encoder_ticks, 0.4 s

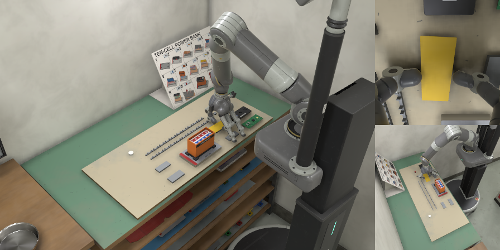R joints -33 49 -37 121 52 36 118, 505 4 22, 0 0 -100, -100 -5 0, 43, tips 0 -34 157, 30 125 157, 0 32 161, -30 125 157. Torso joints 860. Base. Camera -597 1073 1278, 61 -48 -63, -63 -78 0
1676,2606,1632,3420,2634,2460,3385,43,0,-34,157,30,125,157,0,32,161,-30,125,157,860,0,0,2048

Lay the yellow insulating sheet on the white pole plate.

1677,2608,1633,3420,2635,2459,3385,33,0,-28,157,30,124,157,0,27,160,-30,125,157,860,0,0,2048
